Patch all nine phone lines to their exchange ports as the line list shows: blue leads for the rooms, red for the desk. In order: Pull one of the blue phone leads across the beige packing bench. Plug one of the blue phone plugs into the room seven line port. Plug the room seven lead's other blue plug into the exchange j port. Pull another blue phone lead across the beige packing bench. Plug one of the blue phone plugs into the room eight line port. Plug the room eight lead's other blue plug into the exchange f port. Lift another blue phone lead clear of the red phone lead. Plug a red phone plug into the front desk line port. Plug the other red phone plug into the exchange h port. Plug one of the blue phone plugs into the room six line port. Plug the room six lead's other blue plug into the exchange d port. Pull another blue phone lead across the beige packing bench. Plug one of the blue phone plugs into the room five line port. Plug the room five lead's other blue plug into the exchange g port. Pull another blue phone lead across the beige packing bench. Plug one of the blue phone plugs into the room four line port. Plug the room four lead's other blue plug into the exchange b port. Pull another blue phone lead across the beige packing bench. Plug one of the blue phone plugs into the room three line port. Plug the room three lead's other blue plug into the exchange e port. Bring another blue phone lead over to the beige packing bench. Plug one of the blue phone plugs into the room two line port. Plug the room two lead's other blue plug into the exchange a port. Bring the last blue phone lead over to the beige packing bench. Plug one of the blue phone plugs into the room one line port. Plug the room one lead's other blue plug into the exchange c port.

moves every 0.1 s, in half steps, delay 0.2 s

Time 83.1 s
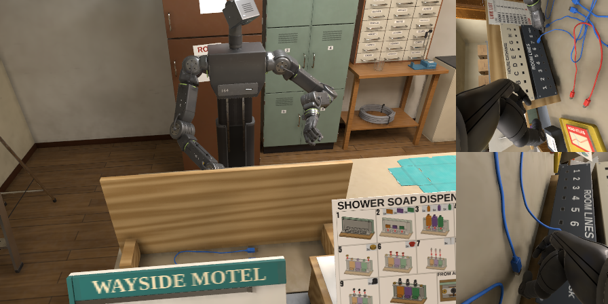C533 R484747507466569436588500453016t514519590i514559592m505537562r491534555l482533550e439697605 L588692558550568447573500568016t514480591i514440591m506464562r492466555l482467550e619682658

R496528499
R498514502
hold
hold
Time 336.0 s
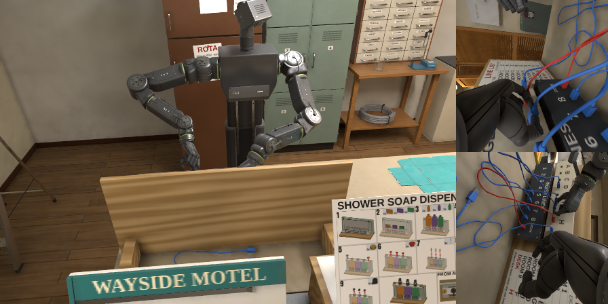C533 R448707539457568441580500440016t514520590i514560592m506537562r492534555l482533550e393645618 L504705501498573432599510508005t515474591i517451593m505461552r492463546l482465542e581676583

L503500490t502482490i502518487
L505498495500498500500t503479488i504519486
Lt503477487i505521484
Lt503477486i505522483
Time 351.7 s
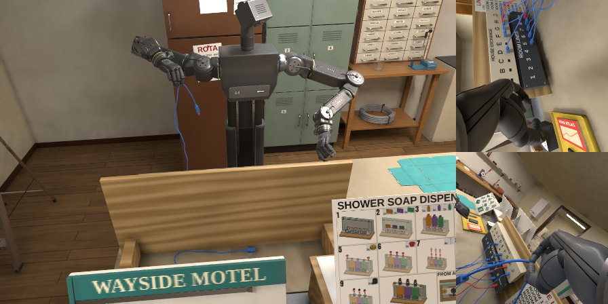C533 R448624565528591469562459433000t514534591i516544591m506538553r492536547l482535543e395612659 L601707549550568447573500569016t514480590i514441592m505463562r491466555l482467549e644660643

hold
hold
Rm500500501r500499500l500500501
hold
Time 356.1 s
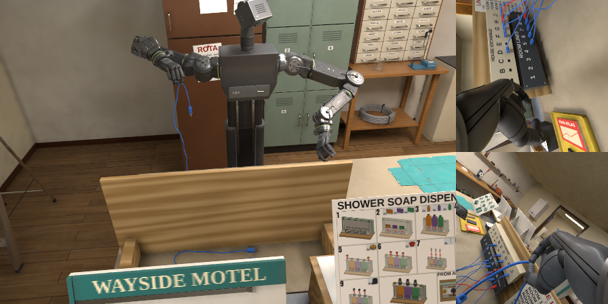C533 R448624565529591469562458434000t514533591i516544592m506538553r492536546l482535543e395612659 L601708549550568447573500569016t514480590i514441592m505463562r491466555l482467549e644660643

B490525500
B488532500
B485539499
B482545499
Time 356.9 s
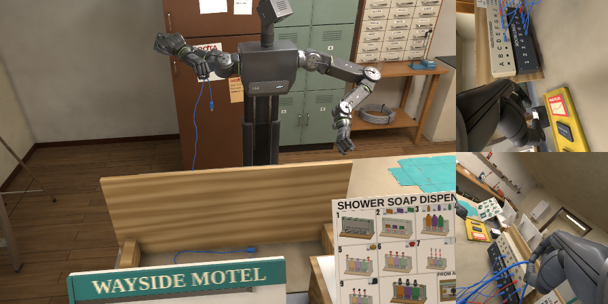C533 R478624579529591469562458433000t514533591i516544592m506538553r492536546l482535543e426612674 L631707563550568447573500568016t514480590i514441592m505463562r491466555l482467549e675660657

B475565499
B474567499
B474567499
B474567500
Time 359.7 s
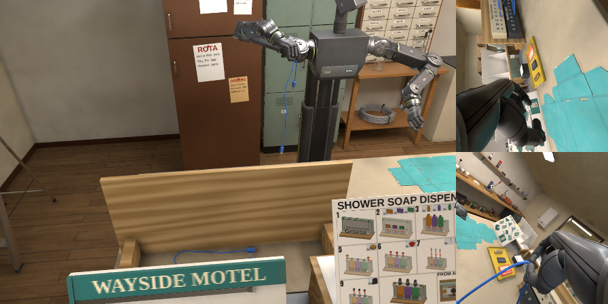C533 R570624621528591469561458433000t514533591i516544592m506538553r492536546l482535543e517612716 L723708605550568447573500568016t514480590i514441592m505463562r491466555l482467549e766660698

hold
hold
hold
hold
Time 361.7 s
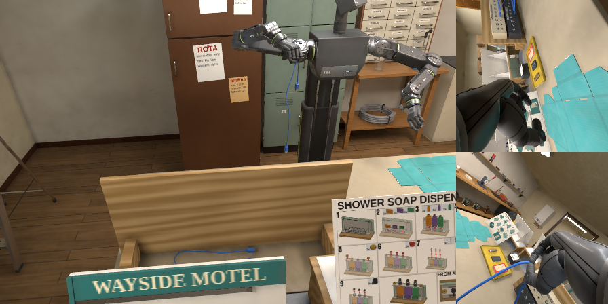C533 R571624611526590465556457429000t514533591i516544592m506538553r492536546l482535543e513622703 L723708605550568447573500568016t514480590i514441592m505463562r491466555l482467549e766660698

R507504398492524497500t503518488i503484488e503592363
R507506384490528497500t504519486i504483487e521600351
R508504374490530497500t504521484i504481485
R511504368490532499500t505522483i505480484
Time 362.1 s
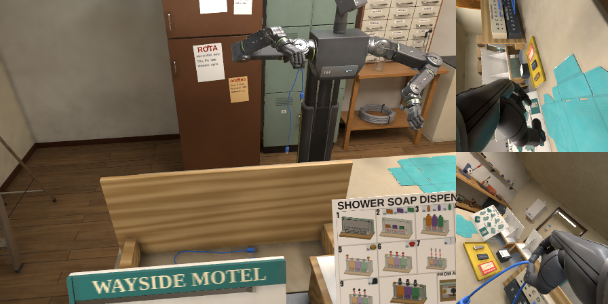C533 R571625594523588459546453424000t514534591i516544592m506538553r492536546l482535543e514636681 L723707605550568447573500568016t514480590i514441592m505463562r491466555l482467549e766660698

R513504367490534499500
R513504365488534498500
R513504365488534498500
R511506362488534498500
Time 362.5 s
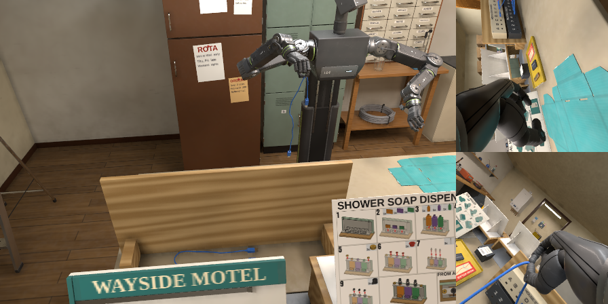C533 R573626570516586452530449419000t514534591i516544592m506538553r492536546l482535543e523645658 L723708605550568447573500568016t514480590i514441592m505463562r491466555l482467549e766660698

R511506362490534499500
R511506366490532501500
R510504374490530501500
R509504384488528500500
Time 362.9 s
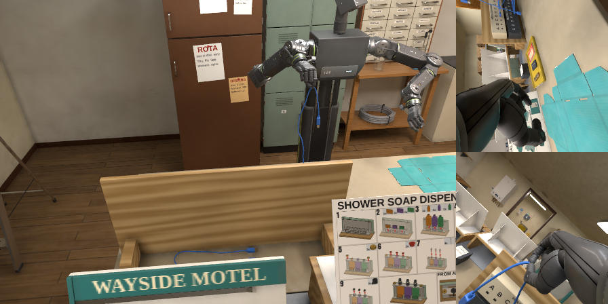C533 R574627546508584446513445417000t514534591i516544592m506538553r492536546l482535543e537647642 L723708605550568447573500568016t514480590i514441592m505463562r491466555l482467549e767660698

R507502396490526501500
R506502406490524501500
R504500418492522501500
R505502432492518499500t505522483
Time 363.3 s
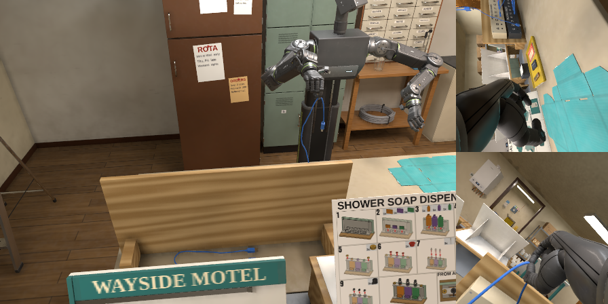C533 R575628526500581442501442419000t514534591i516544592m506538553r492536546l482535543e552645631 L723708605550568447573500568016t514480590i514441592m505463562r491466555l482467549e767660698

R503500446494514499500
R503504462496512501500
R501512478
R502526498500506500500
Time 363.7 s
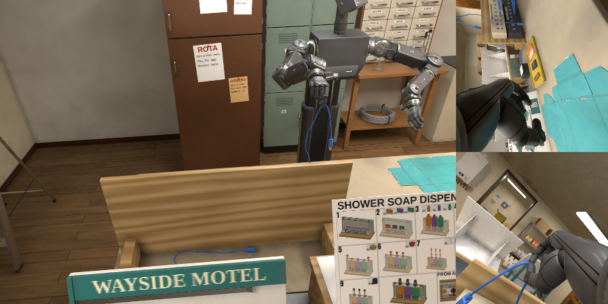C533 R576629515495580440493440421000t514534591i516544592m506538553r492536546l482535543e562641626 L723708605550568447573500568016t514480590i514441592m505463562r491466555l482467549e767660698

R501548520t505521484i505482485
R501566536504502499500t503517488i503485489m500500499r500501500e465548520
R502580545506500499500t502513492i502489493l500500499
R502584549508500499500t503515490i503487491
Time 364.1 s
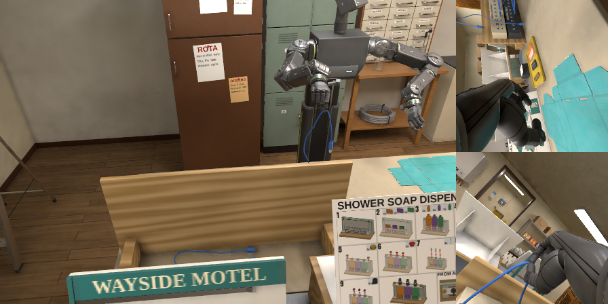C533 R577636516493580440491440421000t514533591i516544592m506538553r492536546l482535543e560646627 L723708605550568447573500568016t514480590i514441592m505463562r491466555l482467549e767660698

R504586549510500499500t503517489i503485489
R504586549510500499500t504519487i504483487l500500501
R506586549510500499500t504521485i504482486m500500501
R504586551510500499500t505522483i505481484
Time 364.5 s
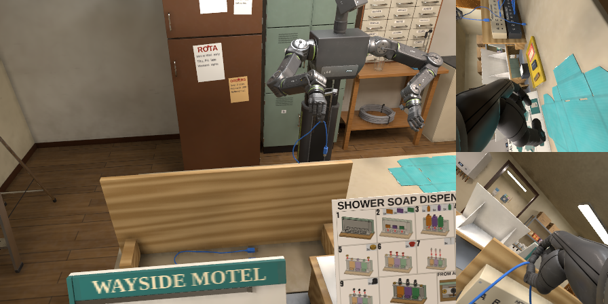C533 R578651524493583444490444418000t514533591i516544592m506538552r492537546l481535542e554656632 L723708605550568447573500568016t514480590i514441592m505463562r491466555l482467549e766660698

R505586555510498497500
R505588559510498497500r500499500
R506590565512500498500e468538542
R507590573514500498500
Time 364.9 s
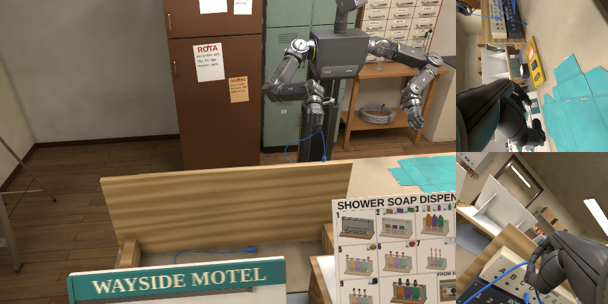C533 R579667533494586449490448415000t514534591i516544592m506538553r492537547l481535543e549665639 L723708605550568447573500568016t514480590i514441592m505463562r491466555l482467549e766660698

R508590582516500498500
R509590586518500498500t505522483
R511590588518500498500
R511590590518500498500
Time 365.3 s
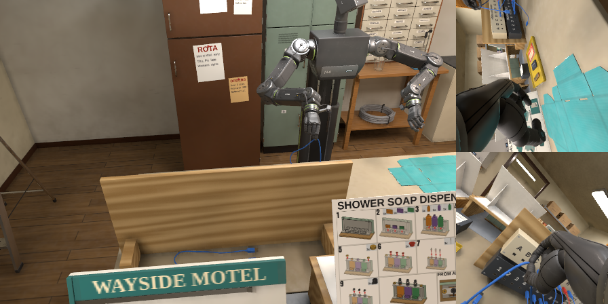C533 R580683546495590456489456411000t514534591i516544592m506538553r492536547l481535543e543671648 L723708605550568446573500568016t514480590i514441592m505463562r491466555l482467549e766660698

R511590590518500498500
R511588592521500497500
R509588592521498497500e474516547
R508576578516498498500e479510540
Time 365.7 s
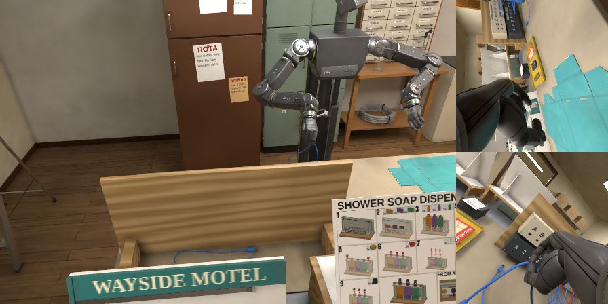C533 R582698562496594465489465407000t514534591i516544592m506538553r492536547l481535543e538676657 L723708605550568446573500568016t514480590i514441592m505463562r491466555l482467549e766660698

R504548549510500499500
hold
Rt504519486i504483487
Rt503515490i503487491m500500499r499501499l500500499
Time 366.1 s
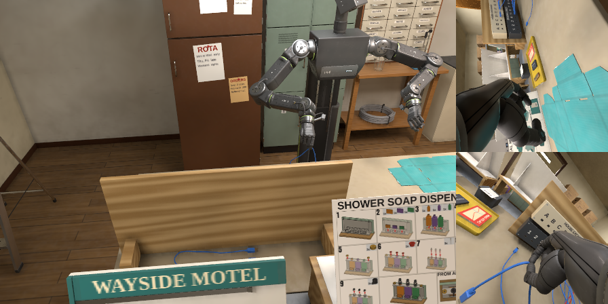C533 R583708572497596472489472405000t514534591i516544592m506538553r492536547l481535543e535678662 L723707605550568446573500568016t514480590i514441592m505463562r491466555l482467549e766660698

Rt502512493i502490494
hold
Rl501500500
R500512516504500499500m500500501r500500501
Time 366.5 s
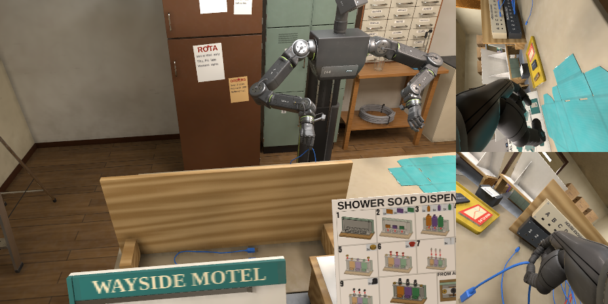C533 R583708572497596473489472405000t514533592i516544592m506538552r491537546l481535542e535678662 L723708605550568446573500568016t514480590i514441592m505463562r491466555l482467549e766660698

R505540543508500499500
R507564571512500498500
R509576586514500498500
R511576592516500498500
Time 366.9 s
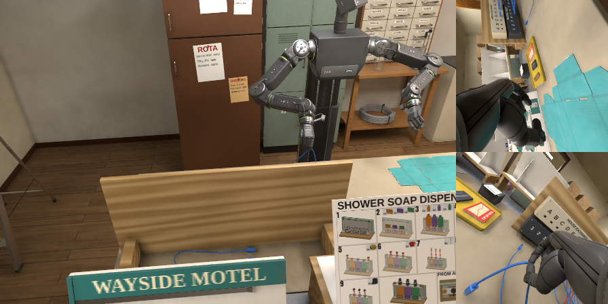C533 R584714578497597476488476404000t514533592i516544592m506538553r491537547l482535542e534679665 L723708605550568447573500568016t514480590i514441592m505463562r491466555l482467549e766660698

R511574592516500498500
R511572592514500498500t502513491i502489492
R511570592514500498500t502512492i502490493e489508541
R511568592514500498500e489506539
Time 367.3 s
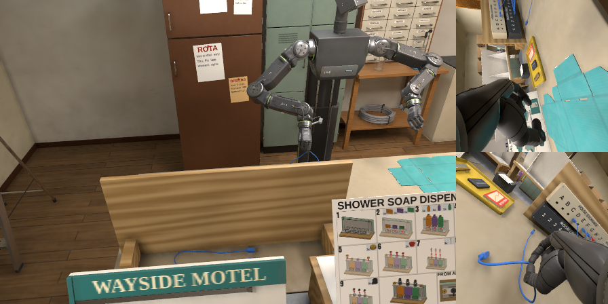C533 R586727593498599485488485402000t514533592i516544592m506538553r491537547l482535542e532681674 L723708605550568446573500568016t514480590i514441592m505463562r491466555l482467549e766660698

R511568592514500500500t502513491i502489492e491506537
R511568592514498498500t502512492i502490493
R511568590514498498500
R508558580512500498500
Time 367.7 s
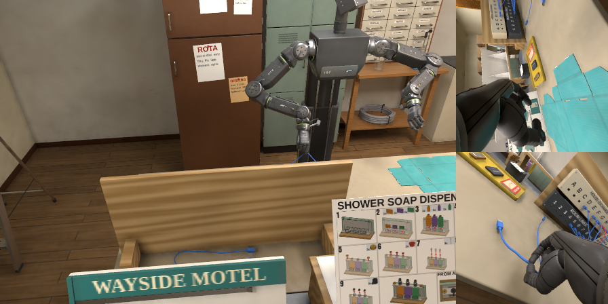C533 R588739609499600493488493401000t514533591i516544592m506538553r491537547l482535542e531682681 L723708605550568446573500568016t514480590i514441592m505463562r491466555l482467549e766660698

R506544561510500499500
R505528539t502511493i501491494r500499500l500500501
R503514521t501502497i500500498m500499504r500498502
Rt500492500i498510500m500500505r500498506l501497504
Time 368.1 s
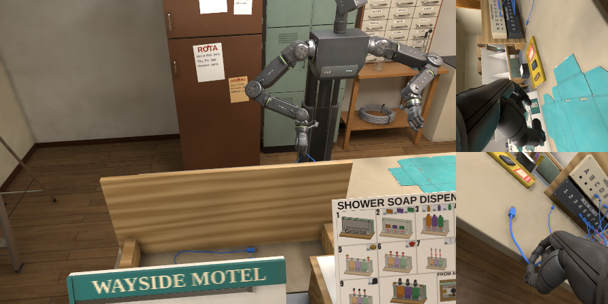C533 R589748621500600499489499401000t514533591i517544592m506538553r491537547l482535542e531684686 L723708605550568446573500568016t514480590i514441592m505463562r491466555l482467549e766660698

Rt500487500i498515500m500498507l501498506
Rt500485501i497515500m499499506
Rt500491501i499508500m499500505l500500503
Rt500497499i499502500r500500502
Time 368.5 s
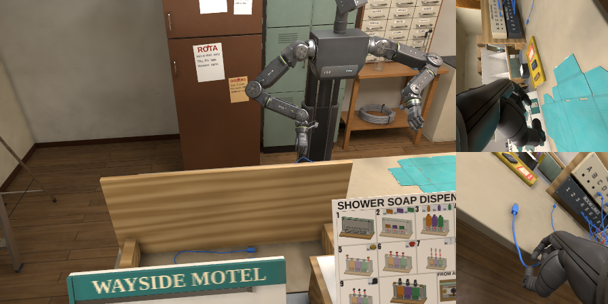C533 R589749622500600500489500401012t514522591i515557591m506536560r491534553l482533548e531684686 L723708605550568446573500568016t514480590i514441592m505463562r491466555l482467549e766660698

Rl500500501
Rt500501499
Rr500500501
hold
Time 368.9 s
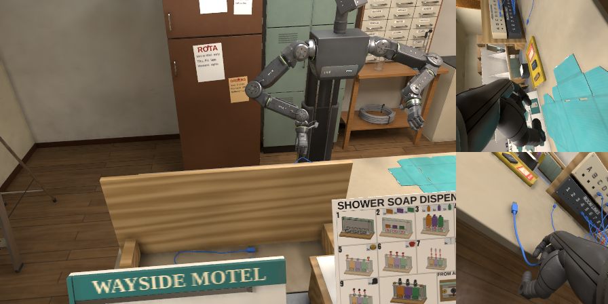C533 R589749622500600500489500401016t514519591i514560591m505537563r491534554l482533549e531684686 L723708605550568446573500568016t514480590i514441592m505463562r491466555l482467549e766660698

Rr500499501
hold
hold
R498488502
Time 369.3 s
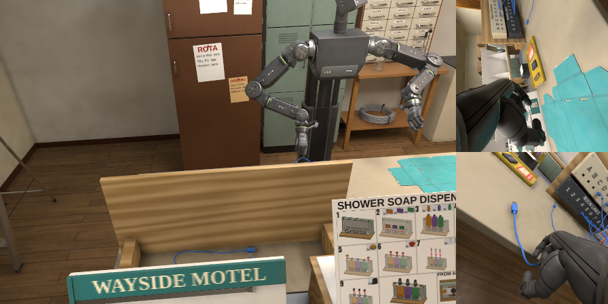C533 R589749622500600500489500401016t514520591i514560591m505537563r491534555l482533549e531684686 L723708605550568446573500568016t514480590i514441592m505463562r491466555l482467549e766660698

R498472500
R499444492498496502500
R499426478495488505500
R494434449490472515500
